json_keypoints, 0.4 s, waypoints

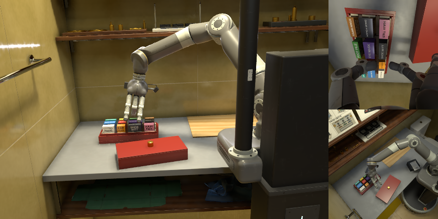R 531 483 144, 1 20 -98, -100 9 1, 28, tips 0 -27 158, 30 125 157, 0 24 161, -30 124 157. Camera -865 492 606, 95 -11 -31, -13 -99 -4
{"arm": {"points": [529.9, 458.8, 261.1, 554.8, 481.2, 143.4, 507.2, 485.6, 143.9], "thumb": [0.0, -26.7, 158.3], "index": [30.3, 124.6, 156.8], "middle": [0.0, 24.4, 160.6], "ring": [-30.3, 124.3, 157.4]}}

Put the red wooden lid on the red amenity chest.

{"arm": {"points": [529.9, 458.9, 260.5, 572.8, 479.4, 142.6, 489.3, 487.4, 143.5], "thumb": [0.0, -52.7, 176.3], "index": [30.3, 125.4, 156.0], "middle": [0.0, 52.4, 177.6], "ring": [-30.3, 124.3, 156.4]}}
